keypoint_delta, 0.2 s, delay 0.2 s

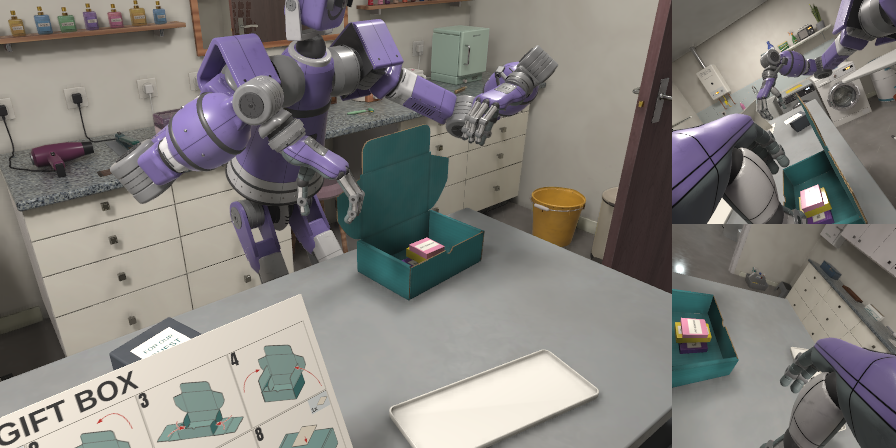R -25 396 867, 0 100 0, 98 0 -20, 67, tips 15 6 124, 21 87 125, 4 88 125, -13 88 121. L 305 370 1186, -36 92 -16, 65 37 66, 51, tips 15 -14 125, 21 -80 125, 4 -80 125, -13 -80 122. Base. Camera 1467, -1 44 90, 100 3 0

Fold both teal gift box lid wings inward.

R487506498553498546496492546t500513500i500486500m500486500r500486500 L516514504454483499492490502t500494500i500508500m500508500r500508500 B500500500
